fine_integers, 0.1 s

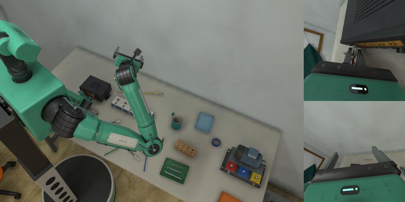R 494 -182 1518, 71 63 -31, 54 -77 -34, 110. L 418 304 847, 32 82 -47, 15 -53 -83, 17. Base. Camera -119 -868 2388, 45 39 -81, 68 -74 2
49446,-18166,151797,-21089,-3879,-13221,11000,41837,30420,84695,-20874,381,-4349,1690,0,0,0

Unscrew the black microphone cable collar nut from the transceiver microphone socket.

49478,-18240,151778,-21082,-3882,-13228,11000,41854,30241,84547,-22311,-227,-4971,976,17,-19,-3
